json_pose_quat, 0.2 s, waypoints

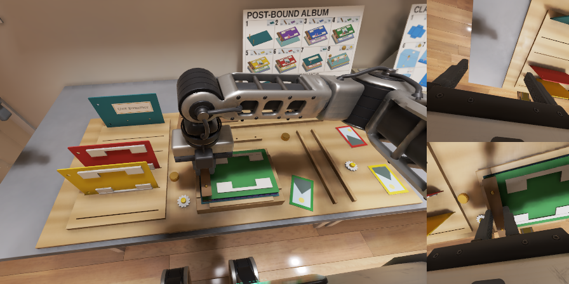R 330 -16 90, 0 0 -100, -1 -100 0, 21. L 434 435 215, 0 0 -100, -1 -100 0, 110. Base. Head -7 52. Camera 115 -9 465, 61 -8 -79, -12 -99 0
{"right": {"position": [0.330, -0.016, 0.090], "rotation": [0.000, -1.000, 0.006, 0.001], "gripper": 0.021}, "left": {"position": [0.434, 0.435, 0.215], "rotation": [0.001, 1.000, -0.007, -0.002], "gripper": 0.110}, "base": [0.000, 0.000, 0.000], "head": [-0.123, 0.905]}

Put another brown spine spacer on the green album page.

{"right": {"position": [0.330, -0.016, 0.079], "gripper": 0.000}}
